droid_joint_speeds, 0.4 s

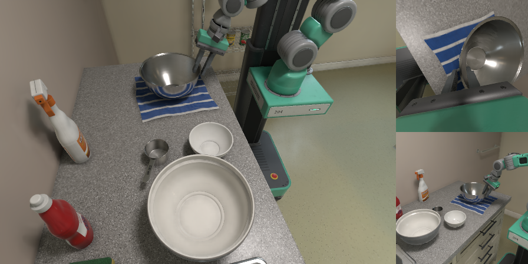R joints 90 -30 21 124 0 44 -90, 59 -382 106, 0 -37 -93, 0 -93 37, 26. Torso joints 497. Camera 787 -479 571, -65 9 -75, 11 99 2

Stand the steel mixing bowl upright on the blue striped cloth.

[0.00, -0.13, -0.14, -0.03, 0.00, 0.30, 0.00, 0.46, 0.000]
